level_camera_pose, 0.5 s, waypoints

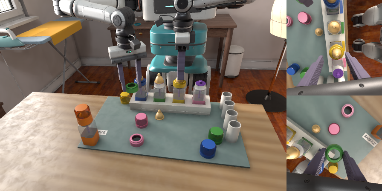R -76 397 665, 0 100 0, -95 0 -31, 52. L 123 368 699, -1 100 0, 14 0 99, 65. Base. Camera 558, -4 56 83, 100 7 0
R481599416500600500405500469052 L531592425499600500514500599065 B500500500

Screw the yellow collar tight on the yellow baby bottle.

R501588427500600500444500417042 L536594400500600500466500594065
